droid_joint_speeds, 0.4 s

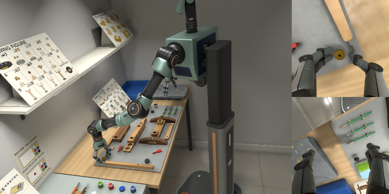R joints 5 0 107 0 -112 -90, 433 -237 162, 0 0 -100, 0 100 0, 126, tips 0 -75 146, 12 74 147, -12 74 147. L joints 15 36 51 36 -72 -120, 433 556 26, 0 0 -100, 13 99 0, 40, tips 0 30 145, 12 -28 147, -12 -28 146. Torso joints 874. Base. Camera -673 1231 992, 63 -66 -42, -76 -63 -15

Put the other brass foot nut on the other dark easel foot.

[0.00, 0.00, 0.00, 0.00, 0.00, 0.00, 0.00, 0.000, 0.000, 0.000, 0.000, 0.000, 0.000, 0.000, 0.000, 0.000, 0.00, 0.00, 0.00, 0.00, 0.00, 0.00, 0.79, 0.000, -0.014, -0.002, 0.000, 0.011, -0.003, 0.000, 0.008, -0.002, 0.000, 0.000, 0.000, 0.000]
